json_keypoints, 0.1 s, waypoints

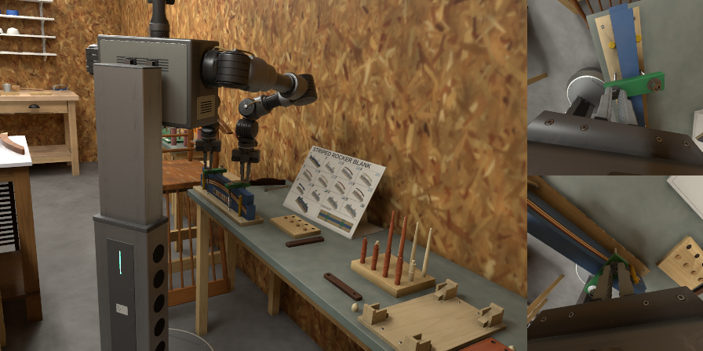R 407 -162 152, 0 0 -100, 26 -97 0, 12. L 494 62 151, 0 0 -100, 45 -89 0, 12. Base. Camera -1223 -903 667, 89 36 -27, 39 -92 5
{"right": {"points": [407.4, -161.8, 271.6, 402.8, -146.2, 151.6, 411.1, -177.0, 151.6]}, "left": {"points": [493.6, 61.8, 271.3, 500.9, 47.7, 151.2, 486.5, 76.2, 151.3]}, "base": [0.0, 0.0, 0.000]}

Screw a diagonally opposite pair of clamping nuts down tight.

{"right": {"points": [407.4, -161.6, 272.4, 407.5, -151.7, 152.4, 406.6, -171.7, 152.4]}, "left": {"points": [493.1, 61.5, 271.8, 494.8, 51.3, 151.8, 491.5, 71.9, 151.8]}, "base": [0.0, 0.0, -0.001]}
